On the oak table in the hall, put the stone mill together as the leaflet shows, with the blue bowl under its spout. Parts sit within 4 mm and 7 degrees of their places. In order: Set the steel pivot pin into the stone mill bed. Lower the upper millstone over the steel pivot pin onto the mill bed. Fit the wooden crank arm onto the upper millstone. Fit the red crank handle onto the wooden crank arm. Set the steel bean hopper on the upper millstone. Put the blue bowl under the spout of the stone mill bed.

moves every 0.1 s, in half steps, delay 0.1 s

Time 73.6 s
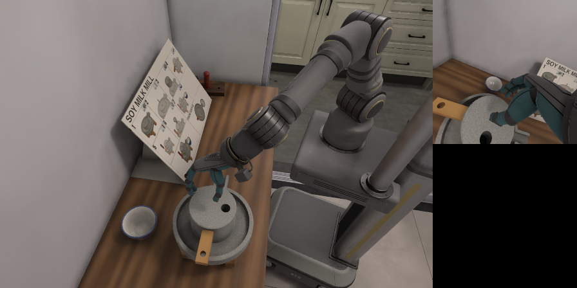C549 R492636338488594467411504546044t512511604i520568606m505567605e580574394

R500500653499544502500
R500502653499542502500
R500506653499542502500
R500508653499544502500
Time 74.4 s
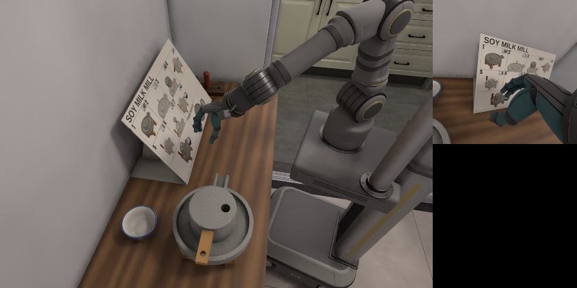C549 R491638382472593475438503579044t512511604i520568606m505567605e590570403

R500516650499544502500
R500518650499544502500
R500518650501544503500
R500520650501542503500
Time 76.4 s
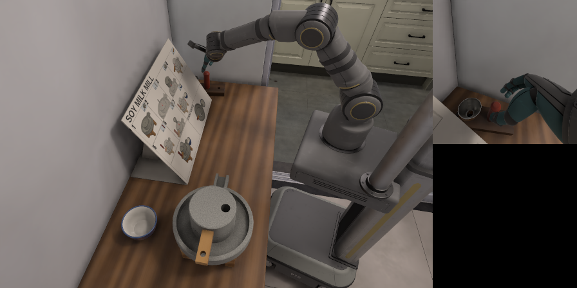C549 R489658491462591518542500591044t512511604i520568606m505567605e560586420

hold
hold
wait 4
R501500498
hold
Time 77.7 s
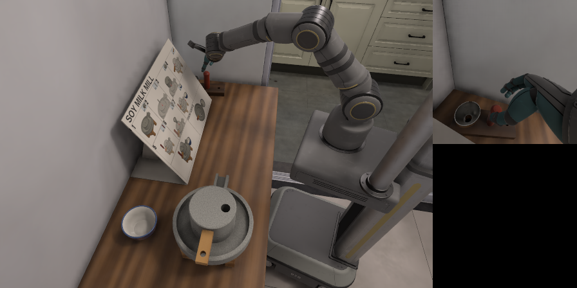C549 R489658492461590519543500590044t512511604i520568606m505567605e560586420

R499554502e482520509
R502556501
R502548501
R502540501
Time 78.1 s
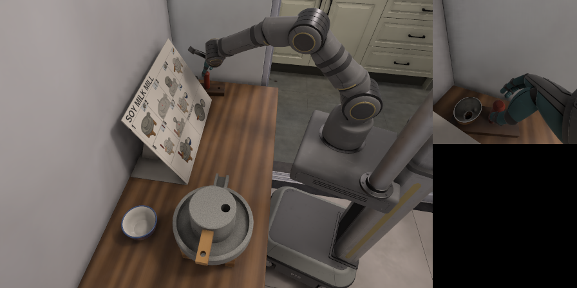C549 R489666492461590519544500590043t513512604i520567606m505567605e557589421

R502526501
R500516500
hold
hold
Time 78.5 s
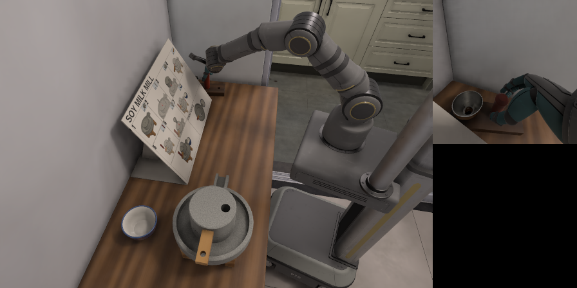C549 R489670492461590519543500590043t513512604i520567606m505567605e556590421

hold
Rt500503500i500497500m500497500
Rt500505500i500494500m500495500
Rm500495500
Rt500504500i500493500m500495500
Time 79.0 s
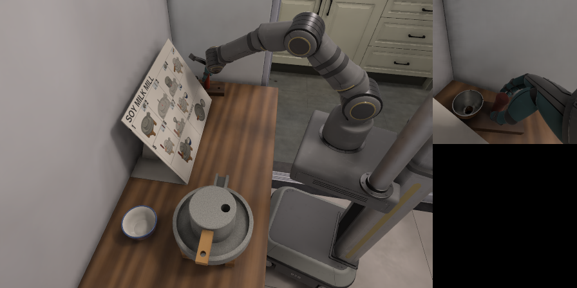C549 R489671492461590519543500590036t513515604i520563606m505563605e556591421

Rt500504500i500493500m500495500
Rt500504500i500493500m500495500
Rt500504500i500493500m500495500
Rt500504500i500493499m500495500
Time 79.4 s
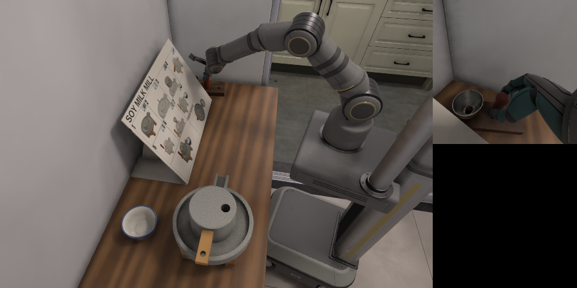C549 R489671492461590519543500590025t513519604i520555606m505557605e556591421

Rt500504500m500495500
Rt500499500i500499499m500495500
Rt500503499i499497499m500499499
Rt501508498i499495499m500498498
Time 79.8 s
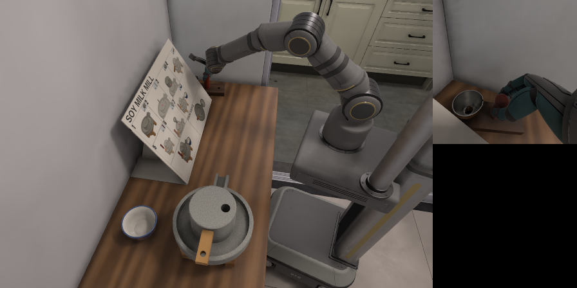C549 R489670492461590519543500590021t513519605i521552606m505553606e556591421

Rt501512498
Ri499495499m500497499
R501496503t501510498
R501478503t501509498i499494498m500496499
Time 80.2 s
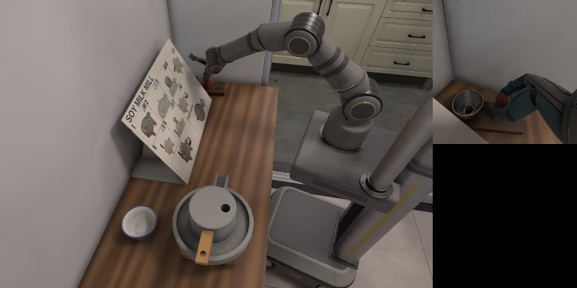C549 R489671492461590519543500590020t513521605i520552606m505554605e556591421

R501458498
R505440482500496500500
R511430461500490500500
R519428429501482498500
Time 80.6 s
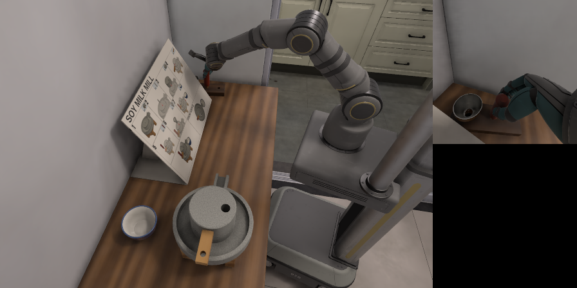C549 R490665490461590518543500590020t513521604i521552606m505554605e559587420

R526430401501476498500
R528436380498472499500t501510497i499494498m500496498
R527440368498472499500t501511497i499493498m500495498
R525446362498472499500t501513497
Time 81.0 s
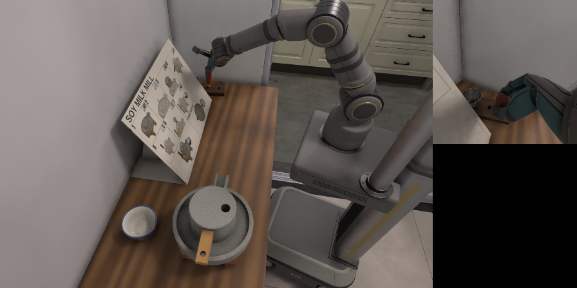C549 R493654476459590514531500595020t513521604i521552606m505553605e572577413

R525450360500472500500i498493498
R524452357500470500500
R520454355500470500500m500495498
R519456357498470499500
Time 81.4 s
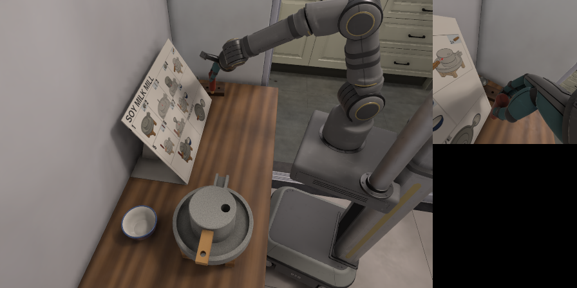C549 R497646454458590508517500599019t512521604i520552606m505553605e585571409

R516458355498472499500
R513458356498472499500
R511460355500472500500
R511462355500470500500
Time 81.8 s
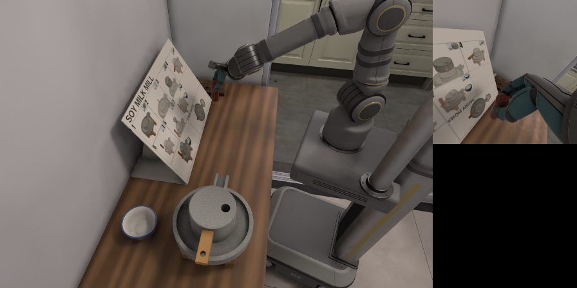C549 R499640434457590502504500600019t512521604i520552606m505553605e593569408

R509462354500470500500
R508462353498470499500
R505464354498470499500
R503466353498470499500
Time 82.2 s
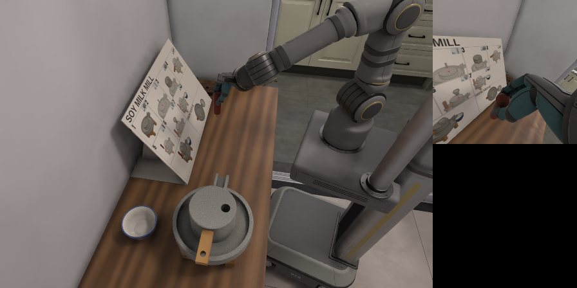C549 R500635411457590495488500599019t512521604i520552606m505553605e598568407

R501468352500470500500
R500470352500470500500
R499470353500472500500
R497472352498472499500
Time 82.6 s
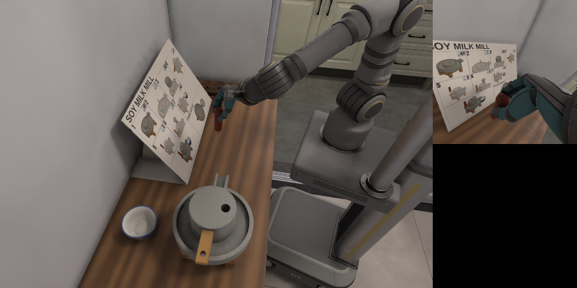C549 R500630388459590489473500596019t512521604i520552606m505553605e596569405

R494474353498472499500
R492474352498470499500
R490476353500470500500
R488478352500470500500
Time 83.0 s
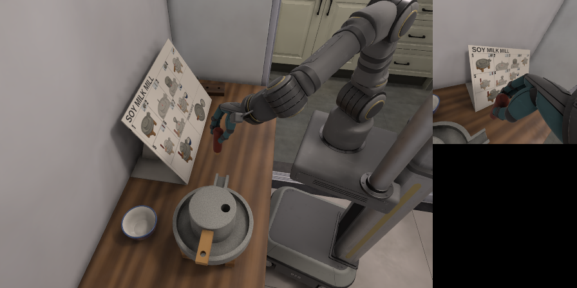C549 R500625362462591482457500590019t512521604i520552606m505553605e589571398

R486482351499470502500
R484484350497470501500
R483488352497470501500
R479494352497470501500
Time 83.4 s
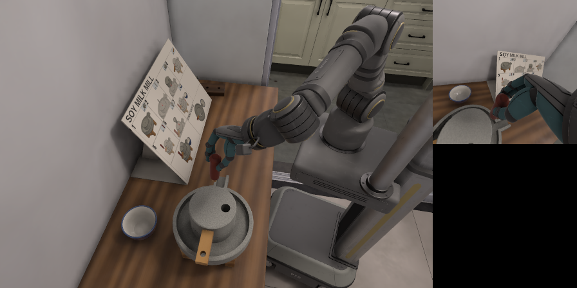C549 R497622339465591476443500582019t512521604i520552606m505553605e580576389

R477500356498472499500
R474512361499472502500
R475522373499474502500
R479536400499476502500
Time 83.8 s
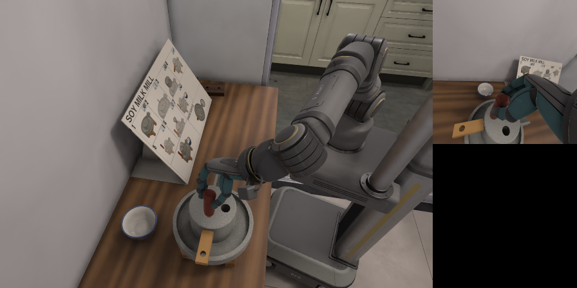C549 R495622319469591472433500574019t512521604i520552606m505553605e573584379

R484540431499482502500
R490534463497488501500
hold
hold
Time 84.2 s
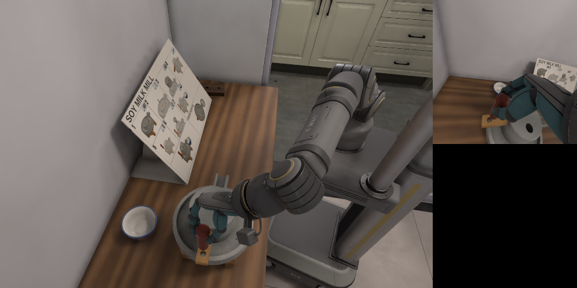C549 R492628305472591468425500567019t512521604i520552606m505553605e569593371

hold
hold
R501498503
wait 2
R499500502501500498500
R497502501502500496500
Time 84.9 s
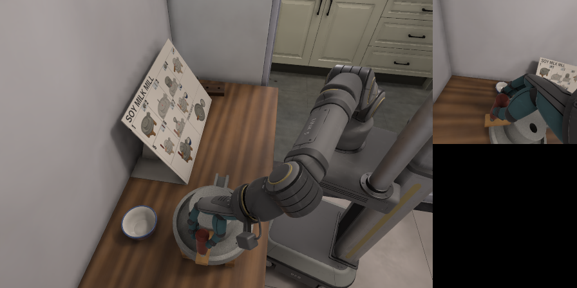C549 R492629304472590467425500566019t512521604i520552606m505553605e569593370

R497504501503500495500
R497504501
R498508504
R499508502
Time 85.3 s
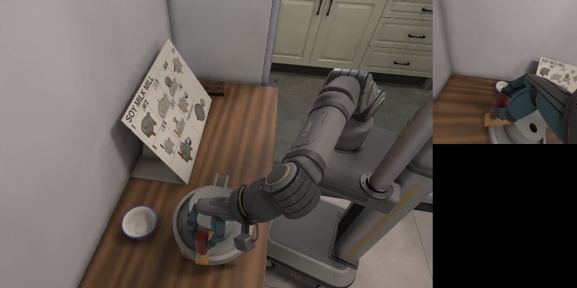C549 R491630304474591469425501566019t512521604i520552606m505553605e568595369

R498512504
R499512502
R498512504
R501512503
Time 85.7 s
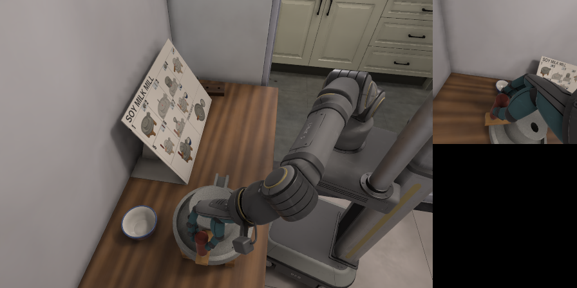C549 R491632304474591468425501566019t512521604i520552606m505553605e568595369

R500512504
R501512503
R499512502
R499510502
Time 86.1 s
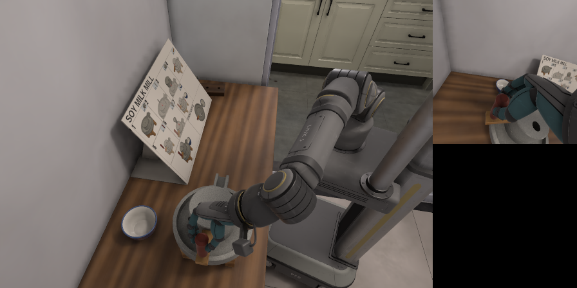C549 R491634304474591469425501566019t512521604i520552606m505553605e568595370

hold
R500504504
hold
hold
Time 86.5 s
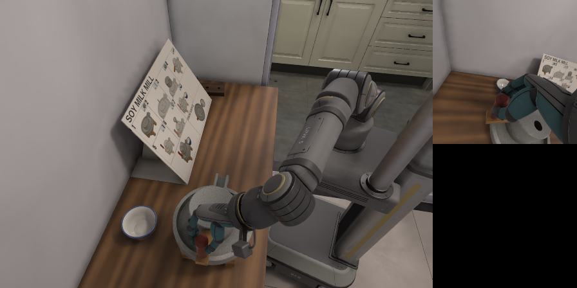C549 R491635304474591469425501566019t512521604i520552606m505553605e568595370

hold
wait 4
R500496504
hold
hold
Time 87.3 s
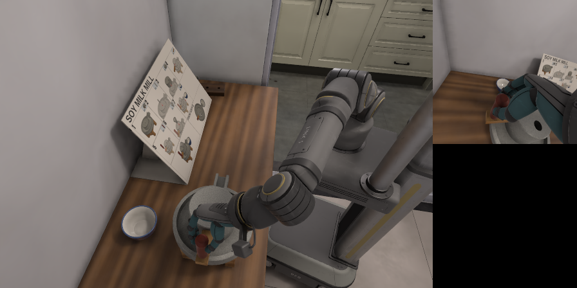C549 R491635304474591469425501566019t512521604i520552606m505553605e568595370

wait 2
R499502502t501506499i500496499m500498500
Rt499500500i500499500m500499500
Rt500499500i500501500m500501500
R501500503t500499500i499502500m500502500
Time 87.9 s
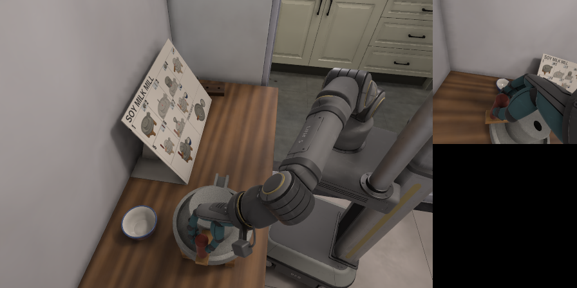C549 R491635305474591469425501566021t512520605i521553606m505554605e568595370

Rt500498500i499503500m500503500
Rt500498500i500503500m500503500
Rt500492500i500511500m500508500
R499496502t501488500i500515500m500513500
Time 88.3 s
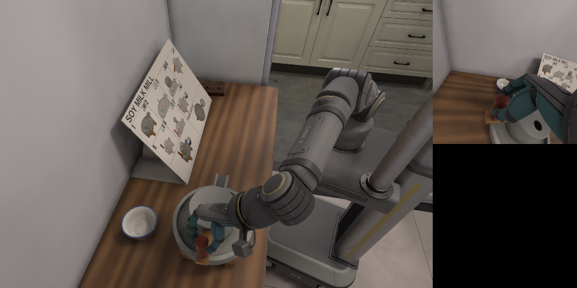C549 R491635305474591469425501566026t512518605i520555606m505557605e568595370

R499476502t501484500i500518499m500517500
R502454505t500485500i500517499m500517500
R509436522t500491500
R518432543500502500500i500506500
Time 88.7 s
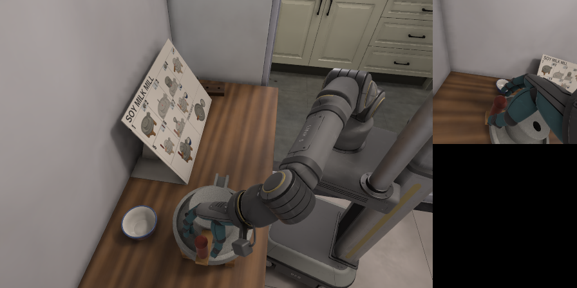C549 R491633305474591469425501566058t513503605i520574606m505574606e568595370

R529442580
R539454612500504500500
R544466637500506500500
R547474650
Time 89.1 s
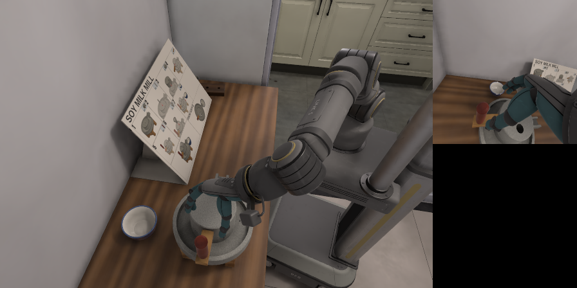C549 R496623316473591469425501566069t513499605i520580606m505579606e575581382

R541482656500506500500
R536486658500506500500
R531490659501506498500
R528490660501506498500
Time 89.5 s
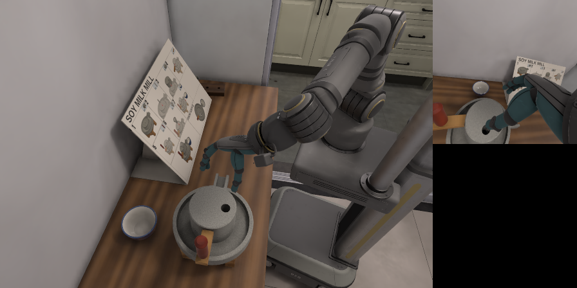C549 R502620339472591469427501569068t513499605i520580606m505579606e590571398

R524492660501506498500
R518494662500508500500
R514496662
R509498662500506500500
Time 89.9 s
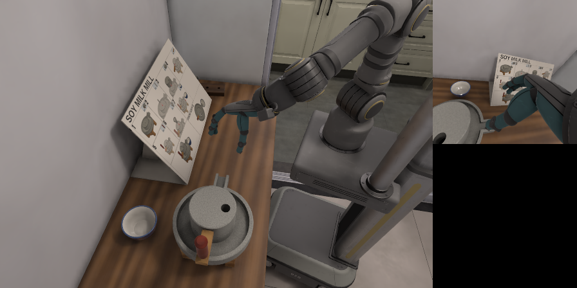C549 R505619363471591470429501571068t513499605i520580606m505579606e604568407

R505498662500506500500
R501500660500506500500
R495504659500506500500
R490506659500506500500
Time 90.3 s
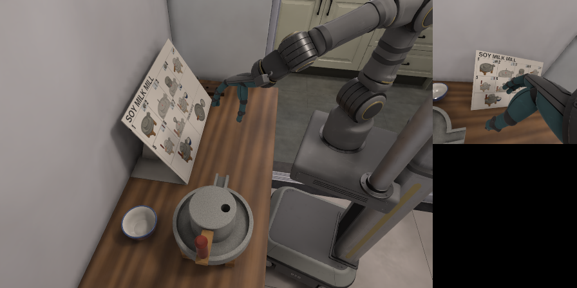C549 R506618385470591470431501573068t513499605i520580606m505579606e612569411

R485508661500506500500
R483510660500506500500
R479514660502506501500
R475518658502506501500
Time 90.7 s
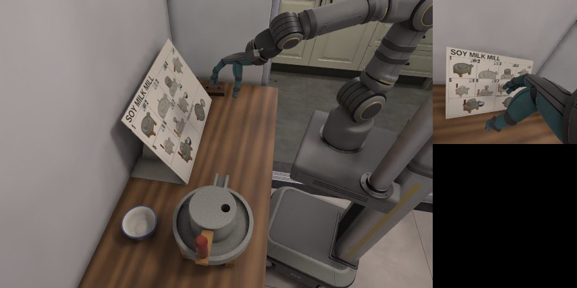C549 R504620412469591471433502575068t513499605i520580606m505579606e615569414

R469520657501506503500
R465524655501506503500
R462528653499506502500
R457534653502508501500
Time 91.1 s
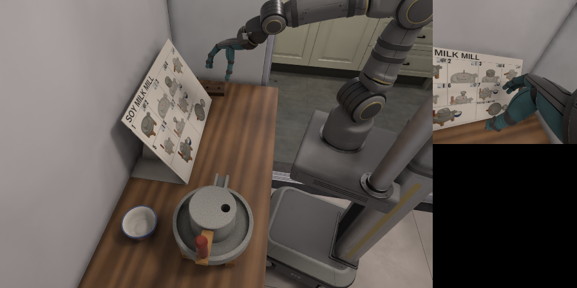C549 R499623435468590471436501576068t513499605i520580606m505579606e607568414

R454538652502508501500
R449542649
R446546645504506502500
R443554642503506504500
